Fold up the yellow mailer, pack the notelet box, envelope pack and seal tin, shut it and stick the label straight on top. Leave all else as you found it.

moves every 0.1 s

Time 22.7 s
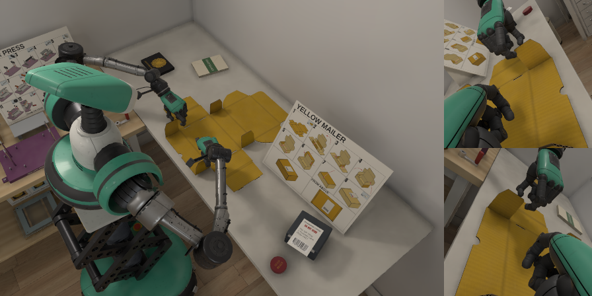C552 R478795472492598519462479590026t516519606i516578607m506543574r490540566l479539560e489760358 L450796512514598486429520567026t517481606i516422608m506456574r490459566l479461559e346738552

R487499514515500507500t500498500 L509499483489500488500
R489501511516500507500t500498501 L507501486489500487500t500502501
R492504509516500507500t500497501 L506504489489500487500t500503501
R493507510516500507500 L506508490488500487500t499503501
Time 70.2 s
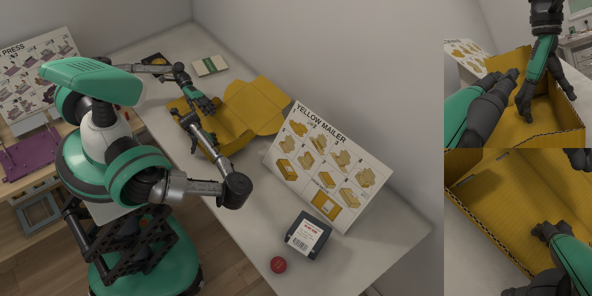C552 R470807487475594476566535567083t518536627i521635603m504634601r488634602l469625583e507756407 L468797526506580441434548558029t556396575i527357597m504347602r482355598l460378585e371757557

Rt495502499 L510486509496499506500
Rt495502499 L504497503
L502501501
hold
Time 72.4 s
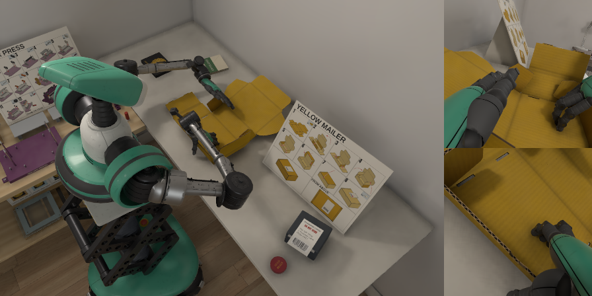C552 R470807487475594476566535567082t512538626i521634603m504634601r488634602l469625583e507756407 L482798536480560422410521539029t555396575i527357597m504347602r482355598l460378585e398759552

L488507492502501496500e479501507
L487505492504502491500
L486505492506503488500l500501501
L484507491507504486500l500501501
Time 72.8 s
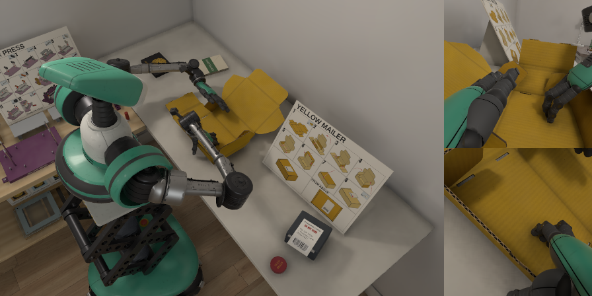C552 R470807487475594476566535567082t512538626i521635603m504634601r488634602l469625583e507756407 L478800533485565425413527542029t555396575i527357597m504347602r482355598l460377584e388759555

L483509491508505486500
L483512491508505486500l500500501
L485514492508505486500
L486516493508505486500
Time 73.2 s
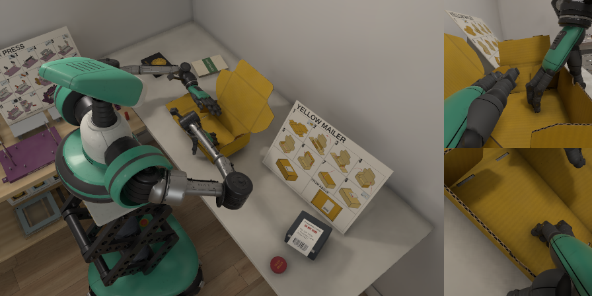C552 R470807487475594476566535567082t512538626i521635603m504634601r488634602l469625583e507756407 L470803529498577437426541553029t555396575i527357597m504347602r482355598l460377585e377760556

L488518494508504486500l500500501
L490519494508504487500e483501499
L491520495508503488500l499500500e485501498
L493520495507501489500l500502502e486503497
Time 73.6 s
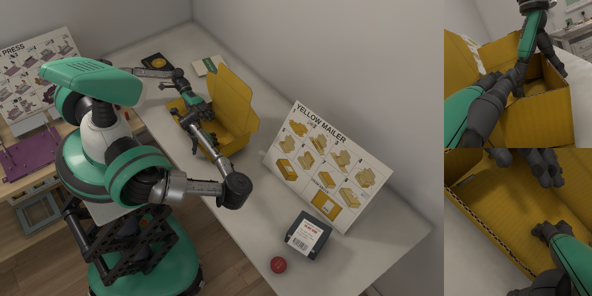C552 R470807487475594476566535567082t512538626i521635603m504634601r488634602l469625583e507756407 L466810527512584447439548563029t555396575i527357597m504347602r482355598l460376585e369760555

R499516495 L497518494503501495500
L499518492500501501500l500501501
L499518493l500499499
Rt499501500
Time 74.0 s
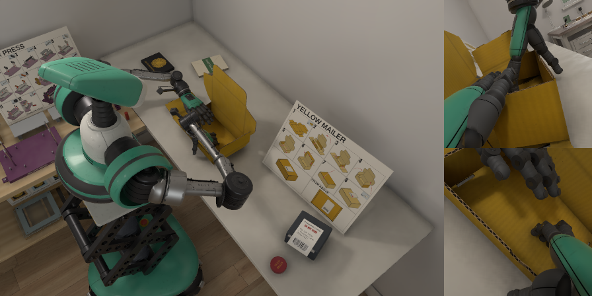C552 R470807487475594476566535567081t511538626i521635603m505634601r488634602l469625583e507756407 L466811525515585449441549564027t551394573i527357597m504347602r482355598l460377585e369761555

Rt496502499
Rt495502499 L497517498499500500500t505503502l500500499
Rt494502499 Lt505504503
Rt495504498 Lt506504503l500501501
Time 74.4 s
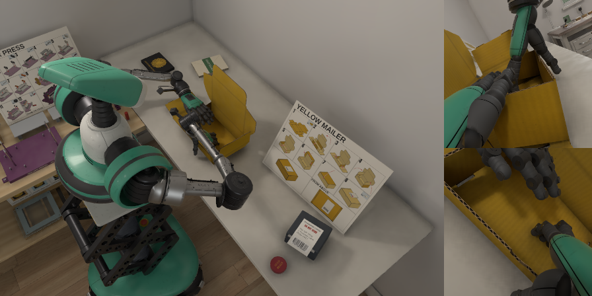C552 R470807487475594476566535567079t506540625i521635603m504634601r488634602l469625583e507756407 L466811525515585449441549564026t550393573i527357597m504347602r482355598l460376584e369761555

Rt500515495 Lt509505503
Rt498515494 Lt510505503
Rt500513494 Lt510506503
Rt499506495 L496517497t508505503
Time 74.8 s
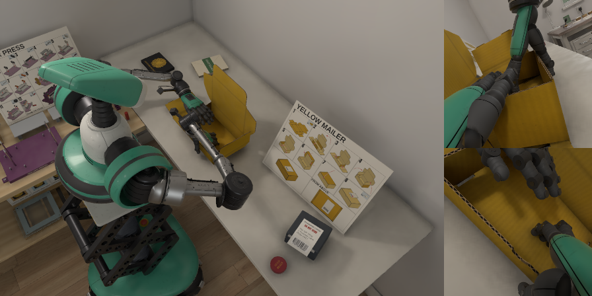C552 R470807487475594476566535567065t503554619i521635602m504634601r488634602l469625583e507756407 L466811525515585449441549564028t554395574i527357597m504347602r482355598l461377584e369761555

Rt498501496 Lt511506502l499501502
Rt497497498
Lt508505503l499501501
Rt511510497l499500500 Lt508505503
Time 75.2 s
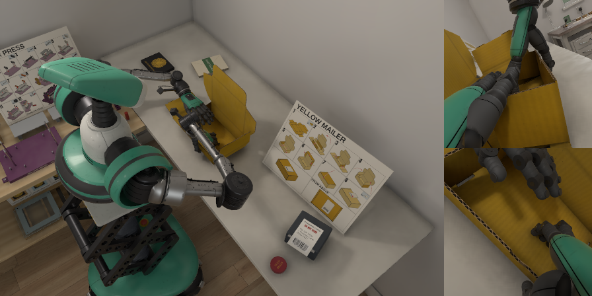C552 R470807487475594476566535567065t501554616i521635603m505634601r488634602l468625583e507756407 L466811525515585449441549564029t557396574i527357597m504347602r482355598l460377586e369761555

Rt512513496 Lt507505503
Rt509511496
Rt506506497 Lt505505503
Rt504504498
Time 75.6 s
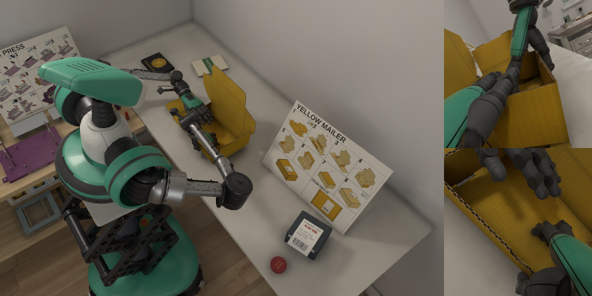C552 R470807487475594476566535567058t512562615i521635602m505635600r488634602l467625583e507756407 L466811525515585449441549564029t555396574i527357597m504347602r482355598l460379588e369761555

Rt500502499 Lt507505502
Rt496499500 Lt506504502l500498497
Rt493496501
Rt501490505i500501500m500500501r500500501 Ll499498496
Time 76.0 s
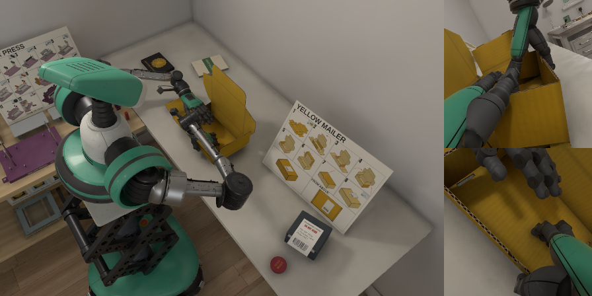C552 R470807487475594476566535567061t510559616i521635602m505635600r488634602l467625583e507756407 L466811525514585449441549564030t555397575i527357597m504347602r482355598l461379588e369761555

Rt501468510i500501500r500501500 Ll499498496
Rt507473510i500499500m500500501r500499500 Lt505503502l499497495
Rt505486505i500498501r500498501 Ll499497494
Rt507500501m500498502r500498502 Ll499496493
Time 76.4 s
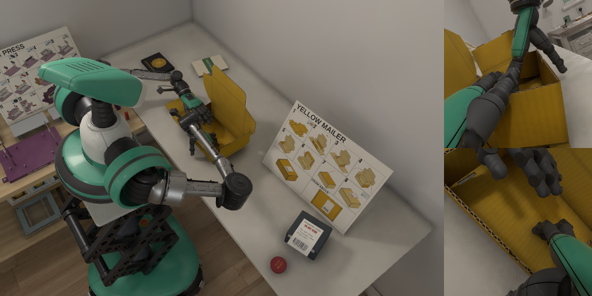C552 R470807486475594476566535567090t515531627i521637600m505636598r488636600l467625583e507756407 L466811525514585449440549564030t556397574i527357597m504347602r482355598l460377586e369761555

Rt504504499 Lt505504503l499496493
Rt502503499 Ll499497494
Rt503501500i500498502 Ll499497493
Rt509499500 Ll499497494
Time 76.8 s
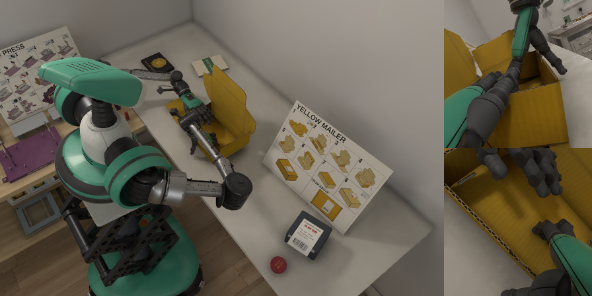C552 R469807486474594475566535567086t519535626i522637600m505636598r488636600l467625583e507756407 L466811525514585449440549564030t556397574i527357597m504347602r482355598l459374582e369761555

Rt509497500 Lt505503503l499497493
Rt504497500 Ll499497493
Rt502497500 Lt504503503l499498493
Lt505504503
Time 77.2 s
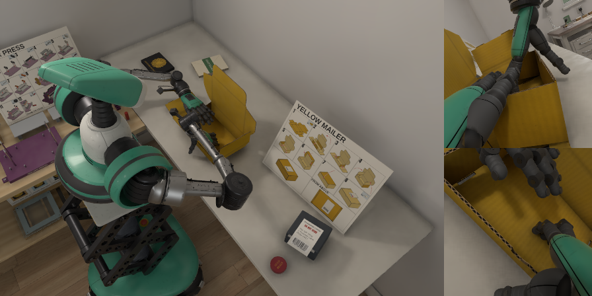C552 R469807486475594475566535566090t527532627i522637600m505636598r488636600l467625583e507756407 L466811525514585449440549564029t556396574i527357597m504347602r482355598l459371576e369761555

Rt502499500
Ll500502502
Lt506505503l501503505
L497517497500500499500l501503506
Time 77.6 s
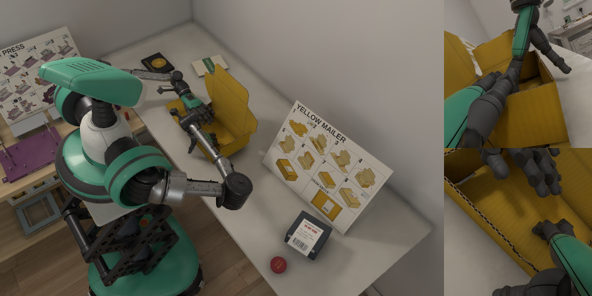C552 R470807486475594475566535566090t529531627i522637600m505636598r488636600l467625583e507756407 L466811525514584448440549564029t554396575i527357597m504347602r482355598l458372574e369761555

R501512497 L496515496498501501500t507504502l501502505
R501510497 L495513495497501503500t506504502l500502504
R501508498 L495511495496500505500t505503502l500502504
R500506498492501507500 L496509495495500505500
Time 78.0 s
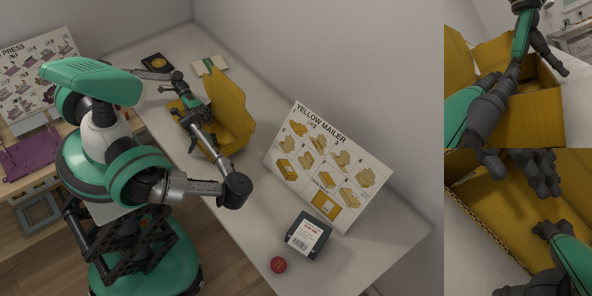C552 R470807486473593474565537566091t529531627i522637600m505636598r489636600l467625583e507756407 L465810524509583446438548562030t557397575i527357597m504347602r482355598l460374580e369761555

R500505498 L497507496495500505500l500502503
R501504498 L497506497495500505500l500502503
R503504500t500499501 L498506498496500504500l500502503
R506505502495500505500t500497500
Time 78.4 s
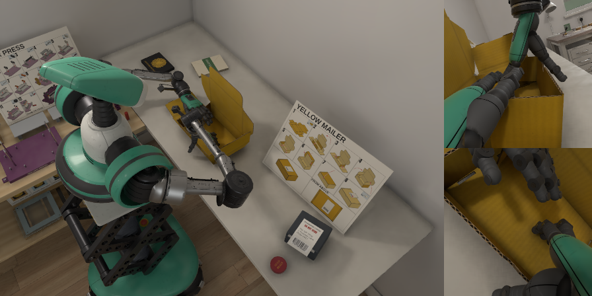C552 R470806487471591471564541565091t529530627i522637600m505636599r489636600l467625583e507756408 L463810522505581442436547560032t560399576i527357597m504347602r482355598l460376583e369761555

R508506503496499504500t497497501 Lt499499499l500502503
R508508503t495497500 Lt498498499l499501502
R507511502t497498500 Lt497498498l499501502
R505515501 Lt496498499l500502503
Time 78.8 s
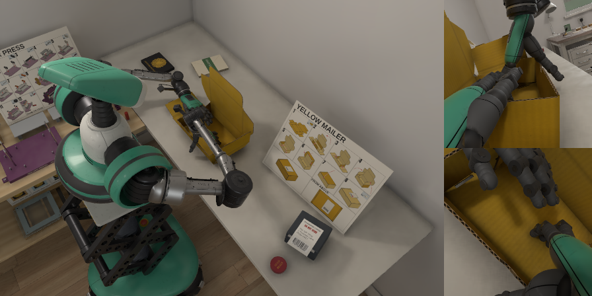C552 R471805488471592472563540566093t526525627i522631604m505634600r488634602l467625583e507756408 L463809522506581442436548560031t559398575i527357597m504347602r482355598l460376583e369761555

R504518500 Lt497498499l500501501
R504520499 Ll500502502
R504520499 L502511502500500500500t499499500l500502502
L503514503502500498500t501500500
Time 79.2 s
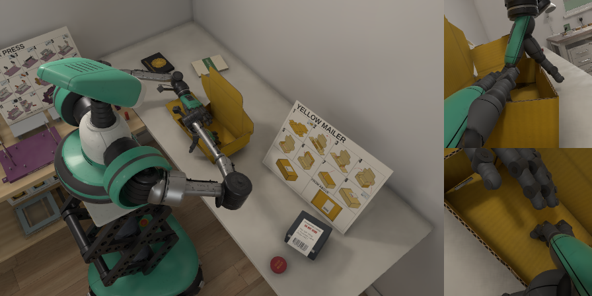C552 R471806488473593475564537567094t527524627i521630604m505634600r488634602l467625583e507756407 L463810522507582443437548561029t556396574i527357597m504347602r482355598l460379588e369761555

L503515503502500497500
L503516503502500497500
L503518503503500497500l499498497
L502519503503500496500t500501501
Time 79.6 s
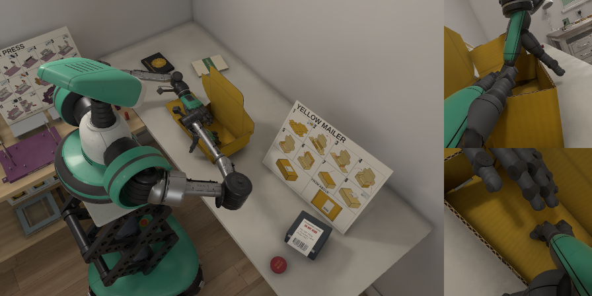C552 R472806488473593475564536568093t526524627i521629605m505634600r488634602l467625583e507756407 L465811523513584448440549564028t555395573i527357597m504347602r482355598l461380589e369761554

Lt501502502l499498496
Ll500497495
Lt504503503l500497494
Ll499496493
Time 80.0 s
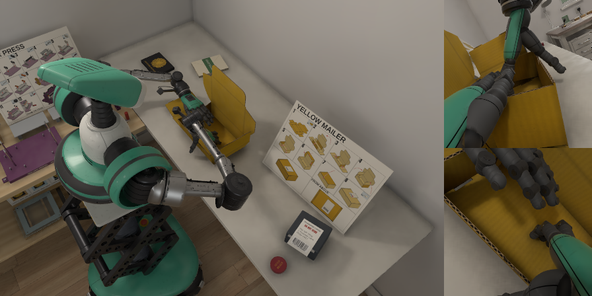C552 R472806488474593476564536568092t526524627i521629605m505634600r488634602l467625583e507756407 L466811524514585449441548565027t551394573i527357597m504347602r482355598l461378586e369761554

Lt505503503l499497494
Rt499501500 L498518499t507504503l499496493
Rt496500500 Lt508505503l499499498
Lt506504503l500501501
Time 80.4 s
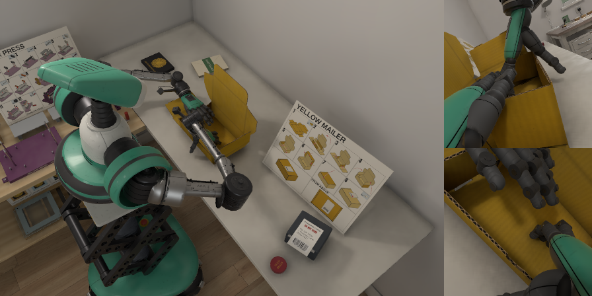C552 R472806488474594476564535568092t525525627i521629605m505634600r488634602l467625583e507756407 L466811524514585449441548564028t552395574i527357597m504347602r482355598l459374578e369761554

Lt506504502l500502503
Rt497499500 Lt508504502
R504516499 Ll500501503
R503511500t497499500 Lt510505502
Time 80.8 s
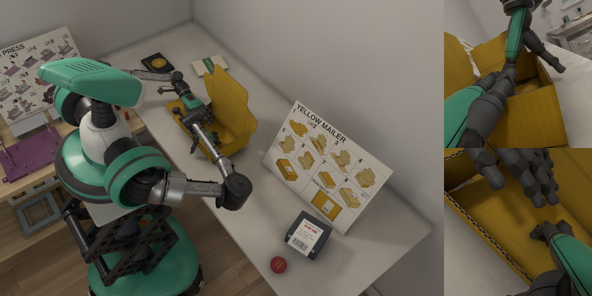C552 R472806488474594476564535568092t521524627i521629604m505634600r488634602l467625583e507756407 L466811524514585449441548564028t553395574i527357597m504347602r482355598l460375581e369761554

R502506500t497499500 Lt509505502l500501503
R501501501t497499500 Ll500502502
R501498501 L496517498499500500500t507505502l500501501
R501498502 L494514498496500503500l500501502
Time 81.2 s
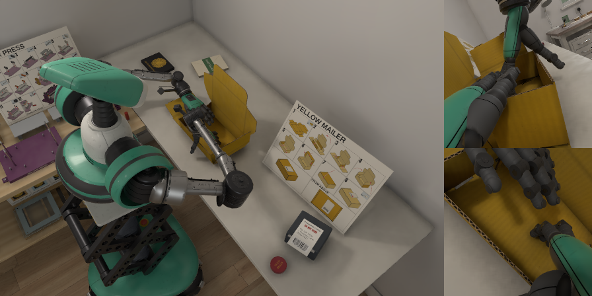C552 R471805488471592472564540566095t518523627i521632604m505634600r488634602l467625583e507756408 L466811524514585449441548565029t557396574i527357597m504347602r482355598l460376583e369761555

R502499503 L493510497494500506500t506504502l500501502
R503500503 L493508497492500508500t506504501e503500500
R504501503t499500500 L495506498492499509500l499501501e504500500
R505502505t499501500 L497506499494499506500t503502500l499502502
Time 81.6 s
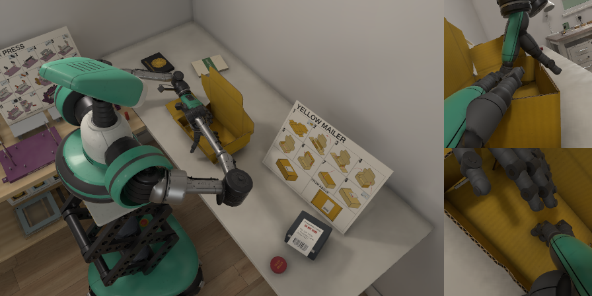C552 R472804488469590469563544564096t517521627i521634603m505634600r488634602l467625583e507756409 L464810523506582443436547561034t563401576i527357597m504347602r482355598l461376584e370760555

R506502506t500502500 L498508500496500504500t499499500
R507502505 L499508501t496497499
R507502505 Lt496497499
Lt493496499
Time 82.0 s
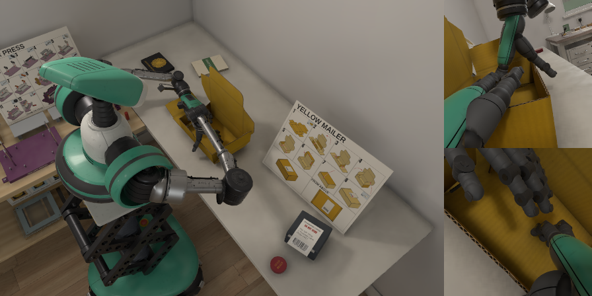C552 R474804490469590469562544564096t516520627i522634603m505634600r488634602l467625583e507755410 L463809522505581442436547561032t561399575i527357597m504347602r482355598l461377585e370760555

hold
Ll499501501
Ll498501501
Lt501500500
R503503502
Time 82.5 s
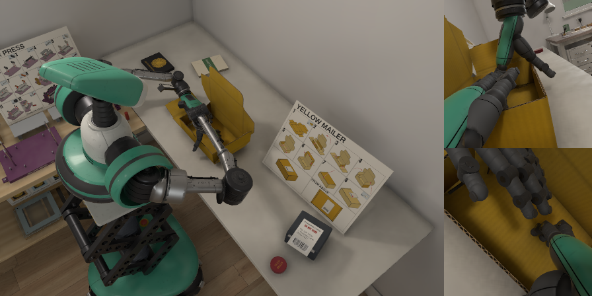C552 R474804490469590469562544564096t516520627i522634603m505634600r488634602l467625583e507755410 L463809522505581442436547561029t557396574i527357597m504347602r482355598l459377585e370760555

R504504503e501497502 L500509500498499503500t499500500
R504505503 L501510501499499501500t497499500
L501512502500500500500
L501513502501500499500t499499500l500501502
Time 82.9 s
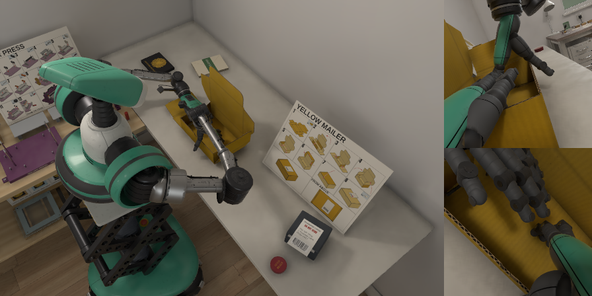C552 R475804491469590469563544565096t516520627i522634603m505634600r488634602l467625583e507754411 L464810523509583445438548562029t554396575i527357597m504347602r482355598l459377585e369761555

L501514502501500499500t501500500
L501514502501500499500
L501514502500500499500t501500500l501504504
Ri500502499 Lt502501500l501504504
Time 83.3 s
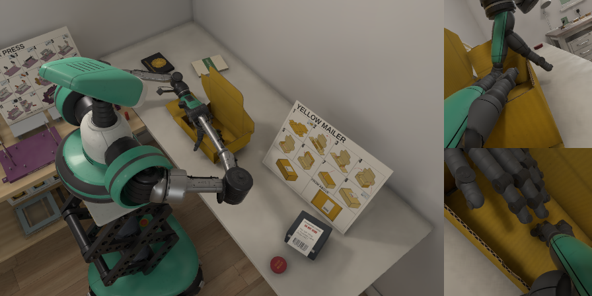C552 R475805491469590470563543565096t517522627i522633603m505634600r488634602l467625583e507754410 L465812524514584448442549565029t556396574i527357597m504347602r482355598l460379587e368761555

Rt498500500 L499513501t499500500l500503502
Rt496500500i500502499 L499512500498499503500l499499499
Rt494499500 Lt501501500l499499498
Rt494499500 Ll499498498
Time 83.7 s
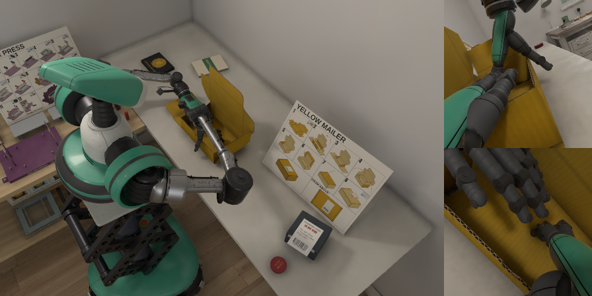C552 R475805491469590470563543565096t512522627i521633604m505634600r488634602l467625583e507754410 L465812524513585449441548564029t553395574i527357597m504347602r482355598l461378586e368761555

Rt494499500 Lt502501500
Rt496500499
Rt493497498
Lt502501500
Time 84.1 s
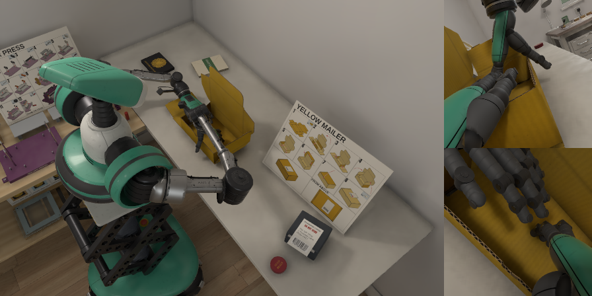C552 R475805491469590470563543565096t504520626i521633604m505634600r488634602l467625583e507754410 L465812524513585448441548564029t554396574i527357597m504347602r482355598l460376584e368761555

Rt496497499 Ll499501501
Rt500497500 Lt502501501
Rt501498500 Lt503501501l499502501
Rt500498500
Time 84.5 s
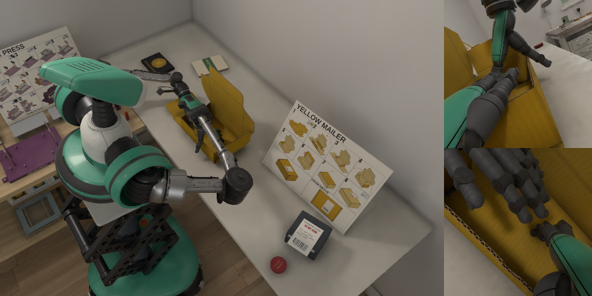C552 R475805491470590470563543565096t503516626i521633604m505634600r488634602l467625583e507754410 L465812524513585449441548564029t556396575i527357597m504347602r482355598l460378585e368761555

Rt500499500 Lt502501500l500501502
Ll500501501
L499512500l500502502
Lt501500500l499501501
